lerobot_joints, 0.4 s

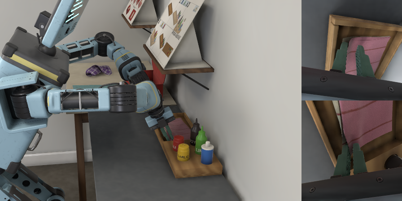R joints 129 23 -111 94 70 -64 -12, 612 -95 36, 43 0 -90, 90 1 43, 7. L joints 132 27 -116 98 -109 61 -11, 609 126 35, 43 1 -90, 90 0 43, 17. Torso joints 353. Base. Camera 259 -1633 798, 16 92 -35, 99 -17 1
{"right_j1.pos": 129.0, "right_j2.pos": 23.2, "right_j3.pos": -111.4, "right_j4.pos": 94.4, "right_j5.pos": 70.1, "right_j6.pos": -64.1, "right_j7.pos": -11.5, "right_grip.pos": 7, "left_j1.pos": 132.5, "left_j2.pos": 26.5, "left_j3.pos": -116.3, "left_j4.pos": 97.5, "left_j5.pos": -109.2, "left_j6.pos": 60.9, "left_j7.pos": -11.1, "left_grip.pos": 16, "t1.pos": 353.0, "forward.pos": 0.0, "left.pos": 0.0, "turn_left.pos": 0.0}

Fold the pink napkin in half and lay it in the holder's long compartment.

{"right_j1.pos": 129.8, "right_j2.pos": 23.8, "right_j3.pos": -110.9, "right_j4.pos": 95.7, "right_j5.pos": 70.9, "right_j6.pos": -64.9, "right_j7.pos": -11.4, "right_grip.pos": 15, "left_j1.pos": 133.4, "left_j2.pos": 27.0, "left_j3.pos": -115.9, "left_j4.pos": 98.7, "left_j5.pos": -108.4, "left_j6.pos": 61.9, "left_j7.pos": -11.1, "left_grip.pos": 16, "t1.pos": 353.0, "forward.pos": 0.1, "left.pos": 0.0, "turn_left.pos": 0.0}
